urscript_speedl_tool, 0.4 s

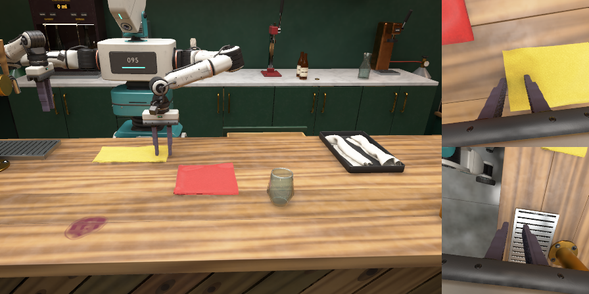R -689 382 1254, 0 100 0, 4 0 -100, 30. L -220 529 1149, 0 100 0, -100 0 -4, 39. Base. Camera 1463, 0 40 91, 100 -1 0

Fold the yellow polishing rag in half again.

speedl(in_tool([0.000, 0.000, 0.000, 0.00, 0.00, 0.00]), a=5) # right
rq_move(195) # right
speedl(in_tool([0.000, 0.012, 0.000, 0.00, -0.01, 0.00]), a=5) # left
rq_move(200) # left
set_base([0.000, 0.000, 0.000])
